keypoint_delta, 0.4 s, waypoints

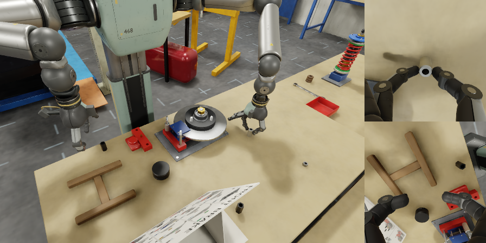R -309 515 479, -1 100 0, -15 0 99, 47, tips 0 -33 129, 23 103 129, 0 32 130, -23 102 129. L 316 665 687, 1 100 1, 68 0 -73, 19, tips 0 20 144, 23 -103 129, 0 -17 146, -23 -102 129. Base. Camera 707, 1 67 74, 100 -1 0

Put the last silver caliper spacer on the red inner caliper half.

R500500500501500495499500504t500500500i500500500m500500500r500501499 L500498500489500512513500487t500494498i500511508m500508498r500510509 B500500500
